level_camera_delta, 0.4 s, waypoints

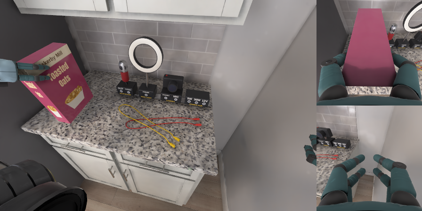R 447 332 197, 10 32 94, 99 -7 -8, 18, tips 19 -17 131, 19 17 131, -19 17 131, -19 -17 131. L -451 247 449, 20 50 84, 97 0 -23, 64, tips 18 40 131, 19 -40 131, -19 -40 131, -19 40 131. Base. Camera 554, 0 68 73, 100 0 0

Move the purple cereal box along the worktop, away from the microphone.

R500500500500500500501t500500500i500500500m500500500r500500500 L448493513504499500485t500486498i500524496m500524496r500475495 B500500500
